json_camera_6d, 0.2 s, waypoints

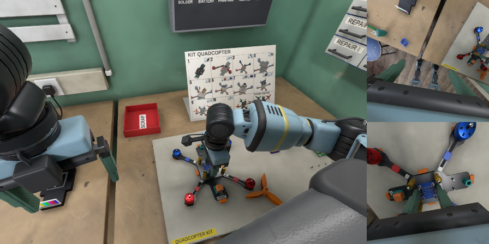R 93 150 590, 0 73 68, -24 -66 71, 42. L -176 107 285, 0 73 69, 91 -29 31, 110. Base. Head -25 43. Camera 1369, 0 -73 -68
{"right": {"position": [0.093, 0.150, 0.590], "rotation": [-0.970, 0.165, -0.177, -0.242, -0.663, 0.709], "gripper": 0.042}, "left": {"position": [-0.176, 0.107, 0.285], "rotation": [-0.423, -0.621, 0.660, 0.906, -0.289, 0.308], "gripper": 0.110}, "base": [0.000, 0.000, 0.000], "head": [-0.435, 0.752]}

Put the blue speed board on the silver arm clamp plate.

{"right": {"position": [0.093, 0.150, 0.591], "rotation": [-0.968, 0.170, -0.183, -0.250, -0.661, 0.707], "gripper": 0.057}, "left": {"position": [-0.176, 0.107, 0.284], "rotation": [-0.423, -0.621, 0.660, 0.906, -0.289, 0.308], "gripper": 0.110}, "base": [0.000, 0.000, 0.000], "head": [-0.434, 0.753]}
